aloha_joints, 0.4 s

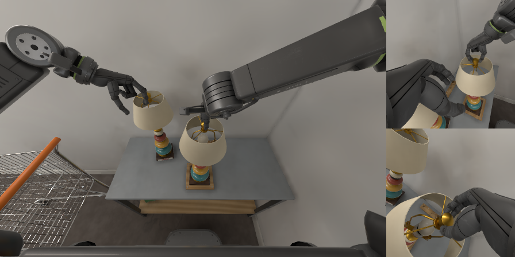R joints 136 23 -124 126 -101 60 -78, 446 -41 484, -1 0 -100, 100 2 -1, 21, tips 12 22 104, 20 55 105, 6 55 105, -8 34 51, -18 33 46. L joints 88 66 -63 113 118 -72 17, 430 166 575, -32 -36 -88, -75 67 0, 47, tips 12 -9 105, 20 -69 105, 5 -69 105, -8 -34 55, -18 -32 50. Torso joints 878. Base. Head 0 48. Camera 133 1 807, 67 0 -74, 0 -100 0
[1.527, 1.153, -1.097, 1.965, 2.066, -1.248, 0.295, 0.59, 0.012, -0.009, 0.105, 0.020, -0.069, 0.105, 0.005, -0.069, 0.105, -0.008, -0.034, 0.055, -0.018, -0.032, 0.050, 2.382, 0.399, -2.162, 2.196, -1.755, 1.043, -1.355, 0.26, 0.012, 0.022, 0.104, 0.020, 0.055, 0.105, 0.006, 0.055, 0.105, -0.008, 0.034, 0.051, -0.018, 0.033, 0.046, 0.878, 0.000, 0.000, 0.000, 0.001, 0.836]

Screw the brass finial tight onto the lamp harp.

[1.528, 1.154, -1.097, 1.966, 2.066, -1.247, 0.296, 0.59, 0.012, -0.009, 0.105, 0.020, -0.068, 0.105, 0.005, -0.068, 0.105, -0.008, -0.034, 0.055, -0.018, -0.032, 0.050, 2.435, 0.026, -2.232, 1.891, -1.224, 1.384, -0.695, 0.07, 0.014, 0.034, 0.102, 0.019, 0.048, 0.104, 0.005, 0.051, 0.104, -0.008, 0.034, 0.048, -0.018, 0.034, 0.044, 0.878, 0.000, 0.000, 0.000, 0.001, 0.836]
